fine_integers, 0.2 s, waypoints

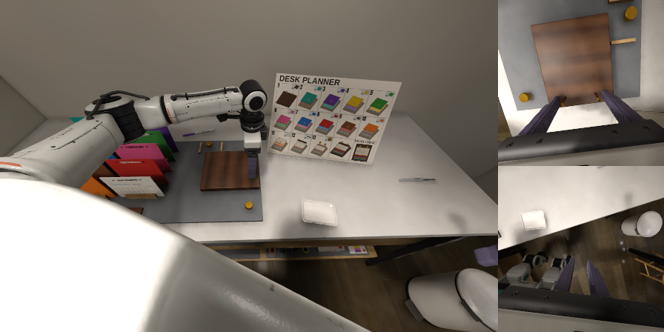R 350 -320 1031, 0 0 -100, 0 -100 0, 30. L 508 188 857, 0 1 -100, 89 45 0, 104. Base. Head 24 52. Camera 139 31 1342, 57 25 -78, 41 -91 0
35027,-32001,103083,31411,9,30,3002,50790,18819,85696,-16490,-26685,-52,10400,0,0,0,4202,9000

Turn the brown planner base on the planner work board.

35031,-31996,103084,31409,10,30,3002,50762,18751,84726,-16504,-26699,-55,10400,-1,3,4,4201,8994
